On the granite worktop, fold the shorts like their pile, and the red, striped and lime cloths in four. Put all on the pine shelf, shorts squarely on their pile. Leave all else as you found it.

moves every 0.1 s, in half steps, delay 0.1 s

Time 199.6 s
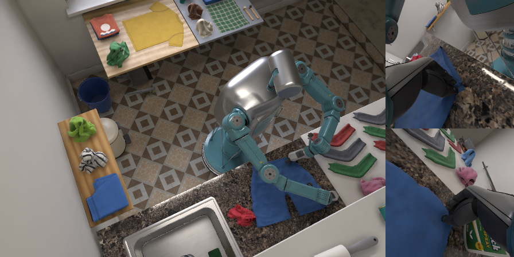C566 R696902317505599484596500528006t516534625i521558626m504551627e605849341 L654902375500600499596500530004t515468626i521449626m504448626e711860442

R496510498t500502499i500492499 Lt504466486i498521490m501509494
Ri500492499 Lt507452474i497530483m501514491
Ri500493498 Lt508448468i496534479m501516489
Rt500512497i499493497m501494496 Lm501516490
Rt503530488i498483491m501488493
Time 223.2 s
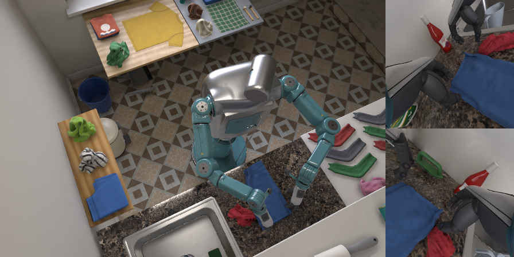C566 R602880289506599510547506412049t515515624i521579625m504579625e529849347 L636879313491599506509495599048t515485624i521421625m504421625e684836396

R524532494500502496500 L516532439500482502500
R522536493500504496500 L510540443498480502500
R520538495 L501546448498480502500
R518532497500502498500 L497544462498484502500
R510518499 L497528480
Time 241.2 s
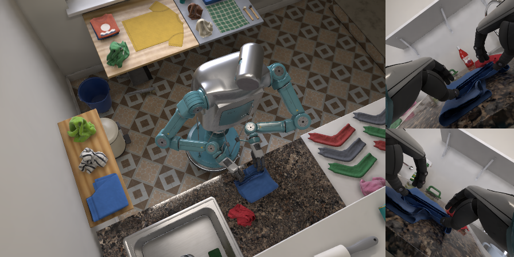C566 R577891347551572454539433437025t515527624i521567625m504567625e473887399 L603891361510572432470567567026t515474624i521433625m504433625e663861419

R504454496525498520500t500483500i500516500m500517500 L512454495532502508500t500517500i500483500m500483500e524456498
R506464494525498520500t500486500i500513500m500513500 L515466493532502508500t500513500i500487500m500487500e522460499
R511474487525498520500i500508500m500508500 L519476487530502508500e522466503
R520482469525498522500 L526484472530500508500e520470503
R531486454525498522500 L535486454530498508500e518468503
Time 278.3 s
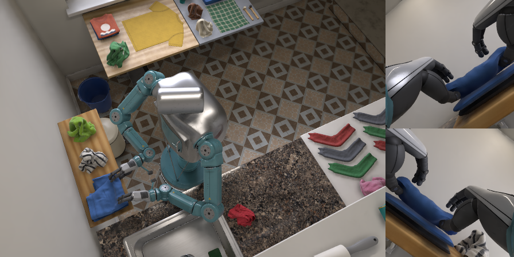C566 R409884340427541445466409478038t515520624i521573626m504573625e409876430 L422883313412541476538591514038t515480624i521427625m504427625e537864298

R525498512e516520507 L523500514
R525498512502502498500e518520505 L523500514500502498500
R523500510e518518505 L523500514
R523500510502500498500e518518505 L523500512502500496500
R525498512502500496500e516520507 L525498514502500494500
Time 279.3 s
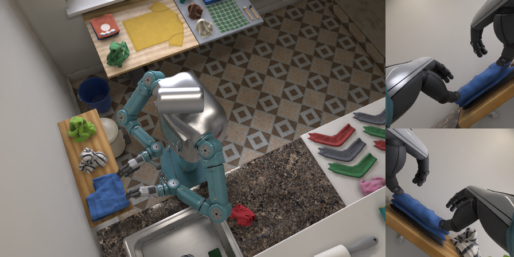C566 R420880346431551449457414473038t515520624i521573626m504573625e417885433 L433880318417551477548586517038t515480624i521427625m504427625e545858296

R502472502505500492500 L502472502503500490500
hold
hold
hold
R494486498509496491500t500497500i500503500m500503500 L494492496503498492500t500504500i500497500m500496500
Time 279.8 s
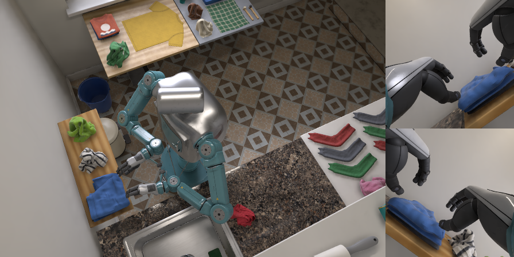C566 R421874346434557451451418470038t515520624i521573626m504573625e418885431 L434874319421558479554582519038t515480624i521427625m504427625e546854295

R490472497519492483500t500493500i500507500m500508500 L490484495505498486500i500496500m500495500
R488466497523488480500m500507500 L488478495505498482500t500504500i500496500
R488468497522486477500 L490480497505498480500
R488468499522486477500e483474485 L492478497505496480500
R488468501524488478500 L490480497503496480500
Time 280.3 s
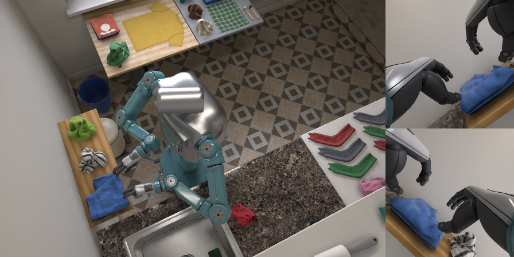C566 R419868346449574457442433453051t515514624i521580626m504580625e414880428 L432871318430569480564573524047t515484624i521422625m504422625e542848292

R488470501523488480500 L490482497503498482500e477468490
R488472501521488479500 L490482497505498482500
R486474503522488477500 L492484495505496480500
R486476503522488477500 L492486497505498480500
R486478503524486478500e479462481 L492486497505498480500
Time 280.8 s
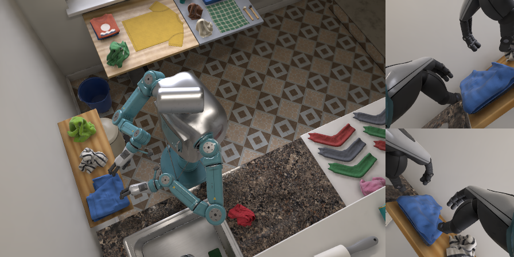C566 R417862347467589468438454437052t515514624i521580626m504580625e412875424 L431867317442579481574561528047t515484624i521422625m504422625e537842291

R484480503523486480500e469452488 L492486497505496480500
R479478513521488483500e462450499 L490486497507490480500
R476476522517488485500e459452511 L488486499509484481500
R470474536515488487500e450452529 L486486503511480479500
R461474549515488489500e445450546 L485486507514478477500
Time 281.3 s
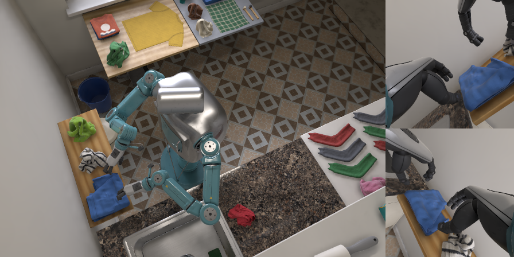C566 R412856351487598484441479422052t515514624i521580626m504580625e402862424 L429863317460590483581544538047t515484624i521422625m504422625e525835290

R456476563517488489500e444450560 L485486507514478477500
R457480569517488489500e445450573 L487488507511478479500
R461486570515488489500e451452579 L487492507511478479500
R463490570515488489500e458456581 L487494507511478479500
R467494574511488493500e468462592 L487496509513474481500
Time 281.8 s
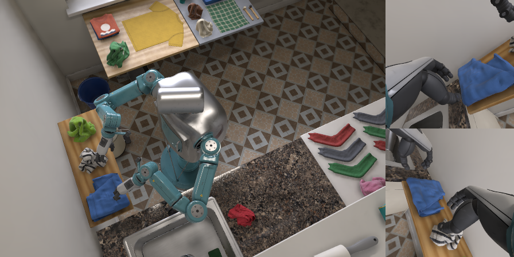C566 R402851368497600496449495414052t515514624i521580626m504580625e389849442 L426861319481598488578522558047t515484624i521422625m504422625e509829293

R473498578504492496500e475466605 L487498509513472487500
R476500583502494498500e482468613 L487500507511472489500
R480502583502494498500e493478610 L490500505511472489500
R484500583500492500500 L490500505513470489500
R491500578500494500500 L490500505511472489500e467482518
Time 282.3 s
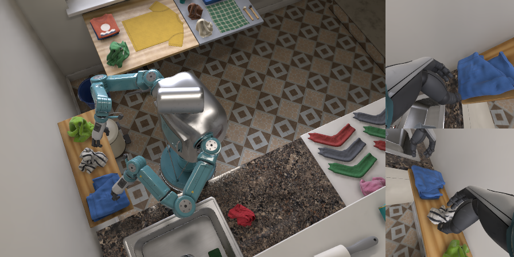C566 R396851388500600500455500411052t515514624i521580626m504580625e386843470 L424861321496600496563506577047t515484624i521422625m504422625e497827298

R495500550 L494500504507482492500
hold
R500500500
hold
hold
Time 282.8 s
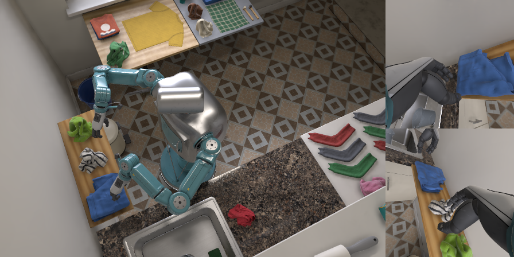C566 R395851397500600500457500410052t515514624i521580626m504580625e387843477 L423861322500600500554499584047t515484624i521422625m504422625e494825299

B502498495
B507492482
B513483464
B519475449
B522471442
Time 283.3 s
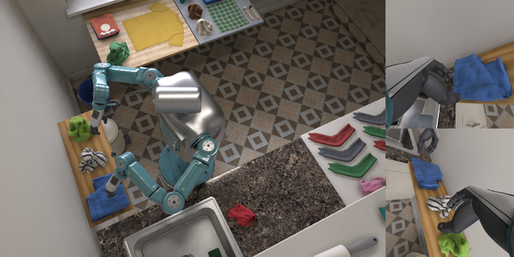C566 R388850407499600500450500413052t515514624i521580626m504580625e385843490 L410861330500600501561500580047t515484624i521422625m504422625e475825303

B521471442
R502500498500498500500 B518476451
B512484466
B505493485
R504498496
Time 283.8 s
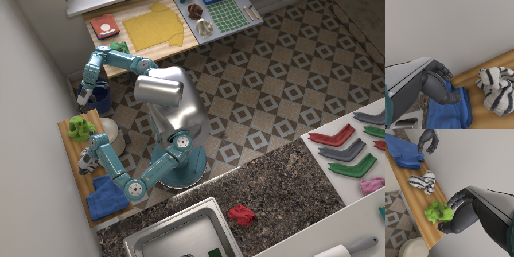C566 R371851434500600500436500423052t515514624i521580626m504580625e384843513 L380861354501600500574500568047t515484624i521422625m504422625e444825315

hold
hold
hold
hold
hold
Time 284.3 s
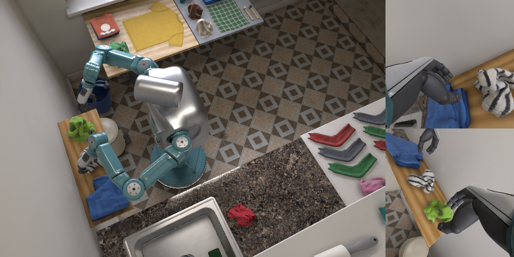C566 R372851433500600500437500423052t515514624i521580626m504580625e384843513 L381861353500600500573500568047t515484624i521422625m504422625e445825314

L482522499502496502500
L464546498504492502500
L456560497506490502500
L458558497506490504500
L466560500506490504500
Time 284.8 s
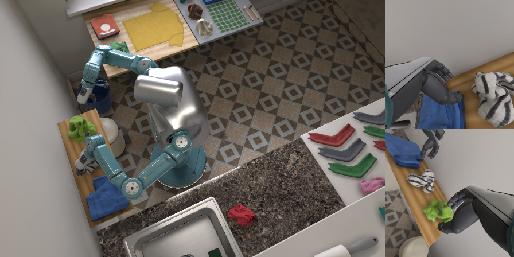C566 R372851433500600500437500423052t515514624i521580626m504580625e384843513 L374870353499600503570499572047t515484624i521422625m504422625e442831317

L474560502506492504500
L480558507504494504500
L485554507e493522510
L491552509
L493548508
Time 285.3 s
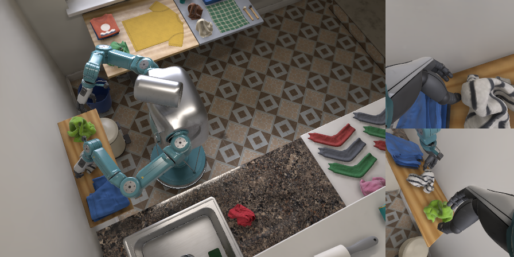C566 R372851433500600500437500423052t515514624i521580626m504580625e384843512 L368885354496600506566498575047t515484624i521422625m504422625e440838320

L496542506
L498536502
L498530502
L500528502
L500516502
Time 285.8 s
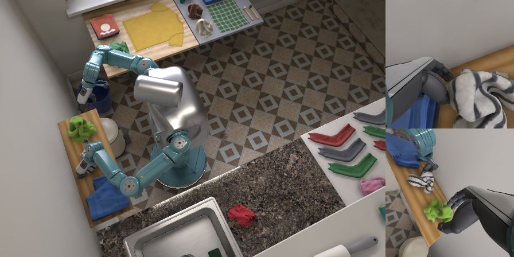C566 R372851433500600500437500423052t515514624i521580626m504580625e384843512 L367894355496600506566498575047t515484624i521422625m504422625e440844321

hold
hold
hold
L500502500
L500504500
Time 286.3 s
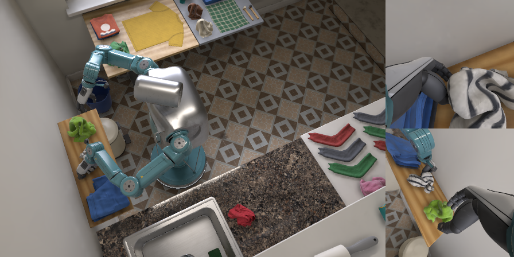C566 R372851433500600500437500423052t515514624i521580626m504580625e384843512 L367896356496600506566498575047t515484624i521422625m504422625e440844321

L500506500
L500506500
L500506500
L500506500
L500506502
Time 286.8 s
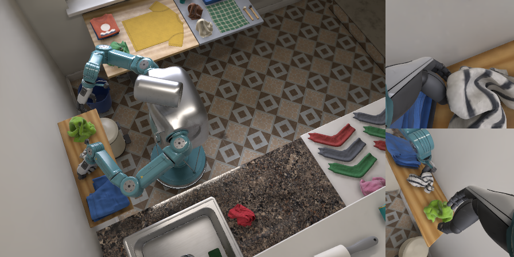C566 R372851433500600500437500423052t515514624i521580626m504580625e384843512 L367897356496600506566498575047t515484624i521422625m504422625e440845322

L500506502
L500508502
Lm500500501
L500506500
hold
hold
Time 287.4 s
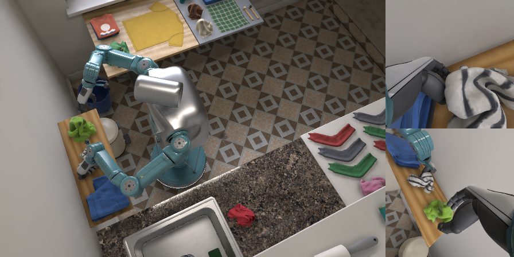C566 R372851433500600500437500423052t515514624i521580626m504580625e384843512 L367898356495600506566499575047t515484624i521422625m504423625e439845322

hold
hold
Lm501499502
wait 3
L502508502t500495500i500505500m500505500
L502508504500500500500
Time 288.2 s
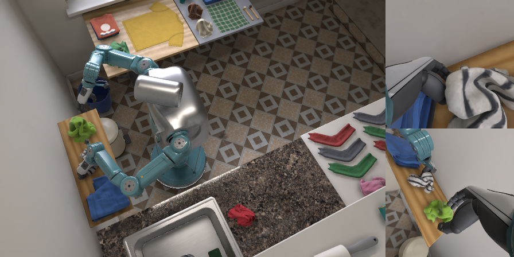C566 R372851433500600500437500423052t515514624i521580626m504580625e384843512 L367897356495600505566499575045t515483624i521423625m504423625e439845322

L504508506498500502500i500505500m500505500
L505506508498500502500t500496500i500505500m500505500
L506506506i500505500m500505500
L506506504500500500500t500497500i500505500m500505500
Lt500498500i500505500m500505500
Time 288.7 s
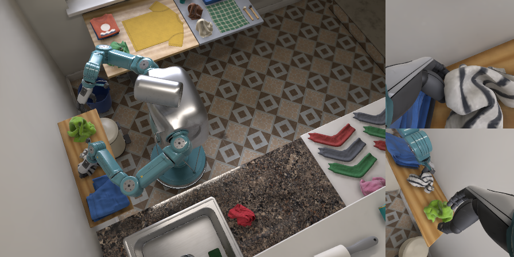C566 R372851433500600500437500423052t515514624i521580626m504580625e384843512 L367897357493600504566502575031t515476624i521431625m504430625e439845322

L504506502t500498501i500505500m500505500
L504506504t500498501i500505500m500505500
L504508504t500497500i500505500m500505500
L504508502t500496500i500505500m500505500
L504508502i500505500m500505500
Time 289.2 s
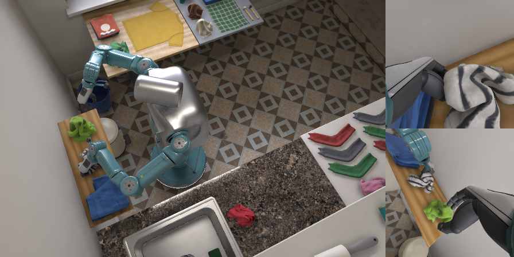C566 R372851433500600500437500423052t515514624i521580626m504580625e384843512 L368897358493600504566502575017t515471624i521440625m504438625e439846322

L504508502t501497500i500505500m500505500
L504508502t500496500i500505500m500505500
L504508504i500505500m500505500
L504508504t500496500i500506500m500505500
L504508502t500496500i500506499m500505500
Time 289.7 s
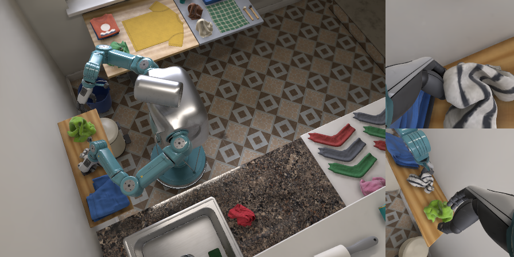C566 R372851433500600500437500423052t515514624i521580626m504580625e384843512 L369897359493600504566502575005t514466624i521447626m504446625e439846322

Lt501496500i500507498m500505500
Lt501496500m500505500
Lt500495500i500503499m500505500
L502508500t502484495i498510496m500505497
Lt505466484i497522489m501511493
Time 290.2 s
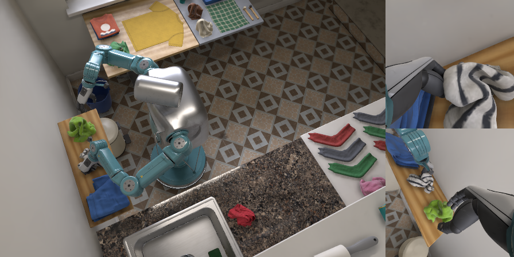C566 R372851433500600500437500423052t515514624i521580626m504580625e384843512 L369897359493600504566502575000t515465625i521451625m504450626e439846322

Lt508452470i496532480m501517489
hold
hold
hold
L502498496m501517490
L504486494
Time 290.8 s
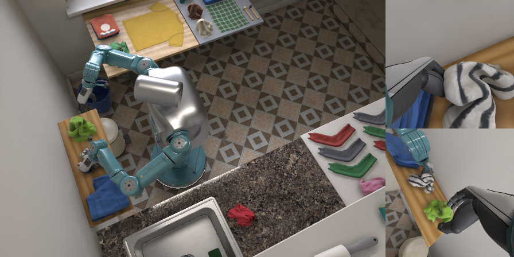C566 R372851433500600500437500423052t515514624i521580626m504580625e384843512 L369897359493600504566502575000t514462624i521452625m505450625e439846322

L505476492
L506472494m502518489
L506472496
L506472498
L506472498
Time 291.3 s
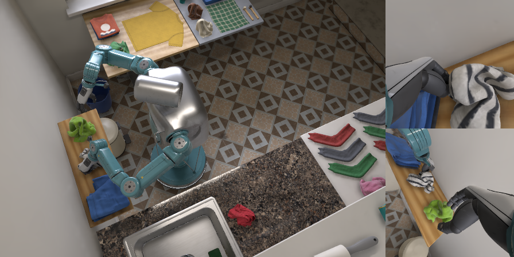C566 R372851433500600500437500423052t515514624i521580626m504580625e384843512 L370891358493600504566502575000t514462624i521452625m504451625e440843320

L506468496
L508462497
L512458499e503474492
L514458501e503472492
L516458501
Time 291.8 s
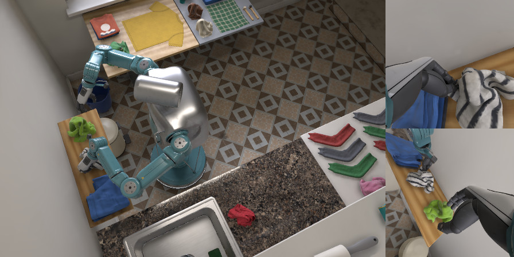C566 R372851433500600500437500423052t515514624i521580626m504580625e384843512 L373882357493600504566502575000t514462624i521452625m504451625e441837319

L516458501
L516460501
L510474501
hold
hold
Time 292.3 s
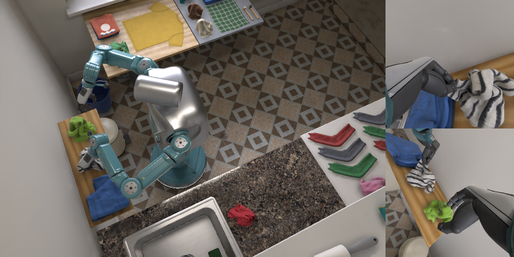C566 R372851433500600500437500423052t515514624i521580626m504580625e384843512 L376873357493600504566502575000t514462624i521452625m504451625e441834317

hold
hold
hold
L499472508496504502500
L499442516492510501500e489452511
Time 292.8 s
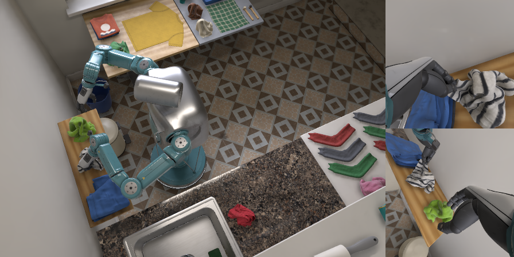C566 R372851433500600500437500423052t515514624i521580626m504580625e384843512 L376873357494600503566502575000t514462624i521452625m504451625e441833318

L499426518490512501500e493424510
L501426516490510501500e499416508
L503428516492510503500e503420510
L505428516492510501500e505426512
L505426514492510501500e509436511
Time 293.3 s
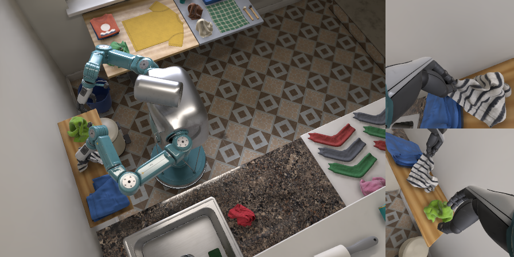C566 R372851433500600500437500423052t515514624i521580626m504580625e384843513 L376855362491600496573509568000t514462624i521452625m504451626e441813321

L505426514492510501500e511438513
L507426515494510504500i495532479e515434515
L509428515494510506500
L509426513493512510500
L511428513493516512500t508454471
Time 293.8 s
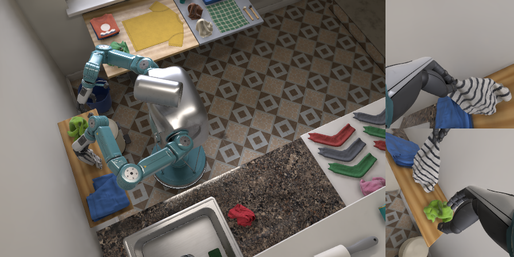C566 R372851433500600500437500423052t515514624i521580626m504580625e384843513 L378836365487599490578516561000t514462624i521452625m504450626e444799324

L513428511493516512500
L513428513493514512500
L515428513493514512500e522466501
L515428511493514512500e524466502
L517428511493514512500e524468502
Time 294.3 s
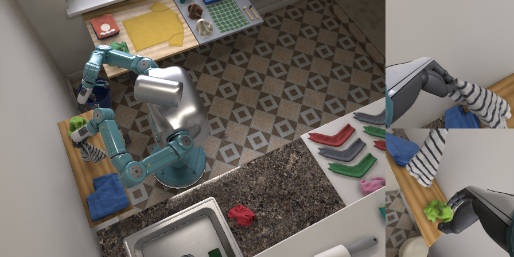C566 R372851433500600500437500423052t515514624i521580626m504580625e384843513 L381817368476596487583528548000t514461624i521452625m504450626e449791324

L517430511493514512500
L517430513493512512500
L517430511495512512500
L519428511495512510500
L517434509495512510500
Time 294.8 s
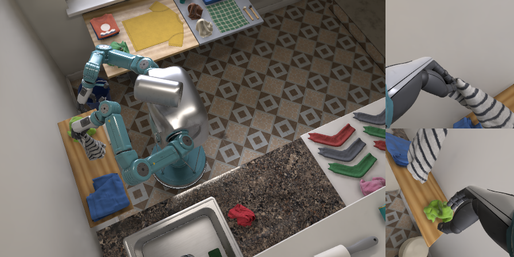C566 R372851433500600500437500423052t515514624i521580626m504580625e384843513 L385798371464592485584539537000t514461624i521452625m504450626e455785324

L512458507496508506500
hold
hold
hold
L500500500
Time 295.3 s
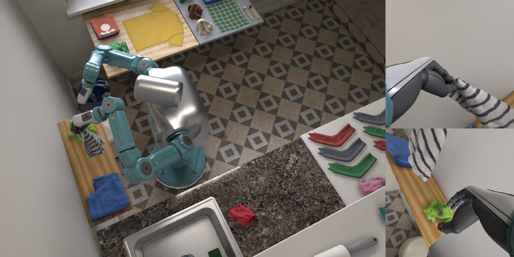C566 R372851433500600500437500423052t515514624i521580626m504580625e384843513 L387791372461591485585542532000t514461624i521452625m504450626e456783325

hold
hold
hold
hold
hold
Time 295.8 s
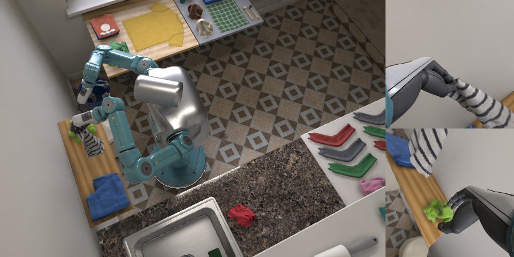C566 R372851433500600500437500423052t515514624i521580626m504580625e384843513 L387791372461591485585542532000t514461624i521452625m504450626e456783325

hold
hold
hold
hold
hold
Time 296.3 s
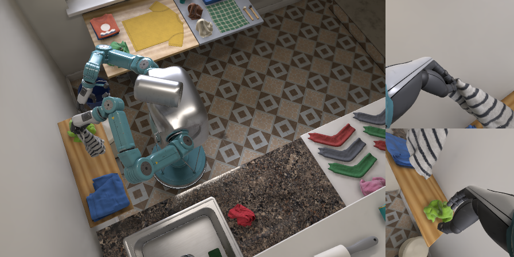C566 R372851433500600500437500423052t515514624i521580626m504580625e384843513 L387791372461591485585542532000t514461624i521452625m504450626e456783325

hold
hold
hold
hold
hold
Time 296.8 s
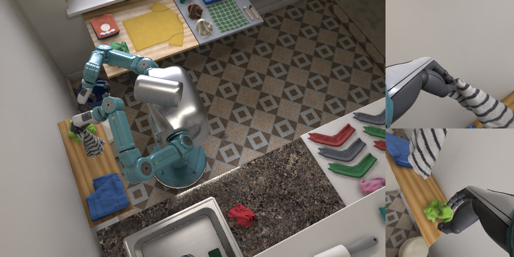C566 R372851433500600500437500423052t515514624i521580626m504580625e384843513 L387791372461591485585542532000t514461624i521452625m504450626e456783325

hold
hold
hold
hold
hold
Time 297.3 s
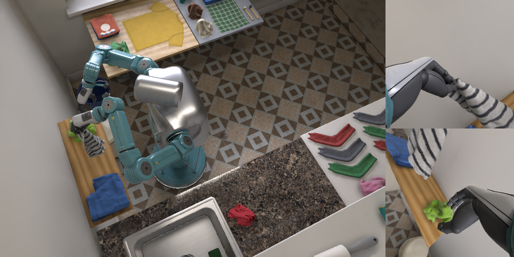C566 R372851433500600500437500423052t515514624i521580626m504580625e384843513 L387791372461591485585542532000t514461624i521452625m504450626e456783325

hold
hold
hold
hold
hold
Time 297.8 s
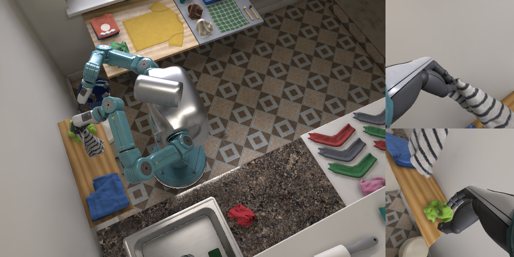C566 R372851433500600500437500423052t515514624i521580626m504580625e384843513 L387791372461591485585542532000t514461624i521452625m504450626e456783325

hold
hold
hold
hold
hold
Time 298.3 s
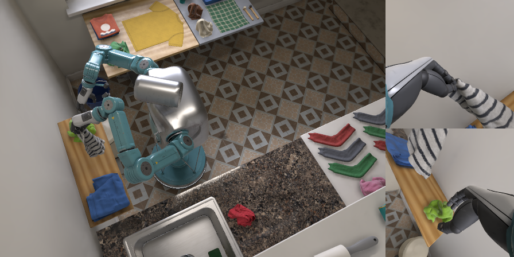C566 R372851433500600500437500423052t515514624i521580626m504580625e384843513 L387791372461591485585542532000t514461624i521452625m504450626e456783325

hold
hold
hold
hold
hold
B499501501
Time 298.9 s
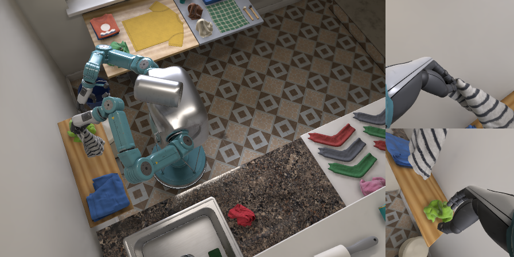C566 R372851433500600500437500423052t515514624i521580626m504580625e384843513 L387791372461591485585542532000t514461624i521452625m504450626e456783325

B498502505
B496504511
B494506518
B491508525
B489510532
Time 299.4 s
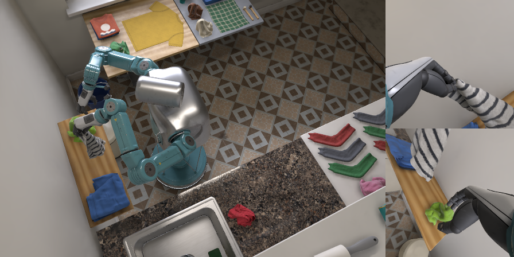C566 R374851429500600500439500421052t515514624i521580626m504580625e383843508 L391791368461591483584542535000t514461624i522452625m504450626e461783323

B487512538
B485514544
B483516550
Li495531480 B480518555
B478520560
